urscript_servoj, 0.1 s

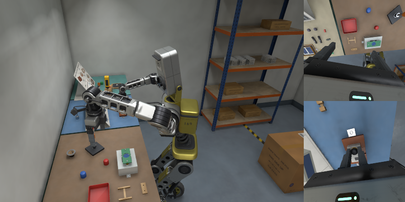R joints 87 62 -100 84 89 -74 93, 485 -383 41, 5 1 -100, -94 -35 -5, 20. L joints -4 135 14 84 134 -100 6, 363 416 397, 0 0 -100, 0 -100 0, 110. Torso joints 374. Base. Camera 28 1101 991, 11 -86 -49, -99 -14 2
servoj([1.5111, 1.0775, -1.7487, 1.4739, 1.5480, -1.2867, 1.6195]) # right
rq_move(209) # right
servoj([-0.0626, 2.3517, 0.2465, 1.4726, 2.3456, -1.7518, 0.1043]) # left
rq_move(0) # left
set_torso([0.374])
set_base([0.000, 0.000, 0.0000])

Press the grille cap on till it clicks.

servoj([1.5105, 1.0781, -1.7465, 1.4771, 1.5481, -1.2856, 1.6210]) # right
rq_move(231) # right
servoj([-0.0635, 2.3527, 0.2471, 1.4708, 2.3461, -1.7527, 0.1036]) # left
set_base([0.000, 0.000, -0.0001])
